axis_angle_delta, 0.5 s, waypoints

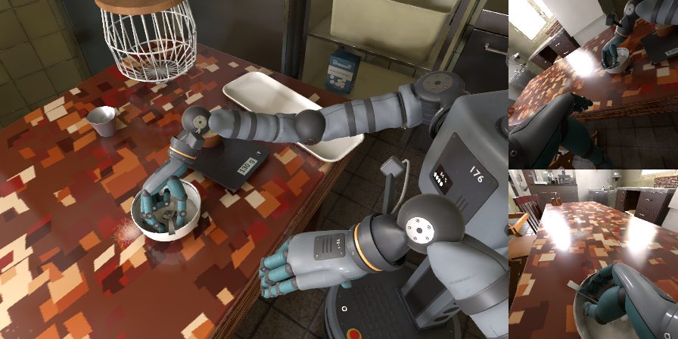R 650 -106 823, -8 58 -81, 99 13 0, 23, tips 15 28 124, 24 66 125, 6 66 125, -10 40 66, -21 39 60. L 429 112 942, 0 0 -100, -94 34 0, 96, tips 15 12 123, 21 -106 124, 4 -106 125, -13 -107 122, -28 -104 102. Camera 551 318 1443, -13 -65 -75, -98 19 0

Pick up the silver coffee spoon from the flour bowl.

right position: 0.0 0.0 0.0; gripper: 1.4; thumb: 0.0 0.4 0.0; index: 0.0 -0.5 0.0; middle: 0.0 -0.5 0.0; ring: 0.0 -0.1 0.0; little: 0.0 0.0 0.1
left position: 0.0 0.0 0.0
